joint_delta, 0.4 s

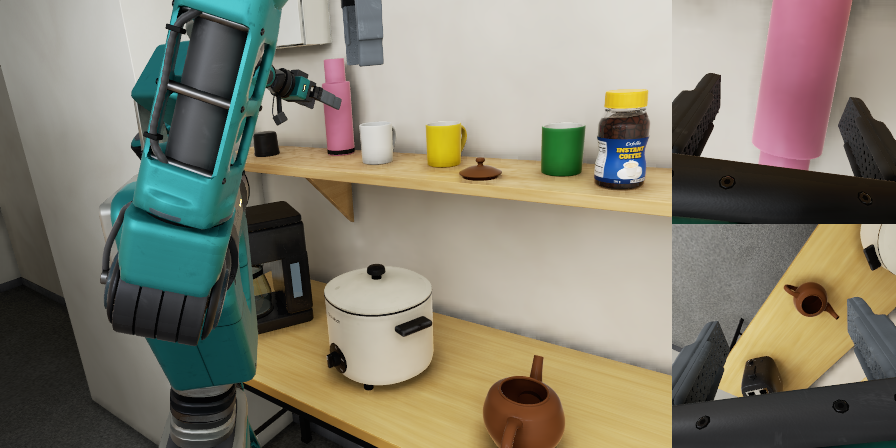R joints 159 6 -106 69 -23 109 -115, 284 8 1388, 0 0 -100, 0 100 0, 94. L joints 83 124 -57 100 82 -55 17, 288 707 1273, 73 53 -44, -59 81 0, 94. Torso joints 234. Camera 167 -676 1394, 9 95 -31, 99 -12 -8

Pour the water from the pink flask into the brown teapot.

R500499500499500500500500 L497494497488497505497500
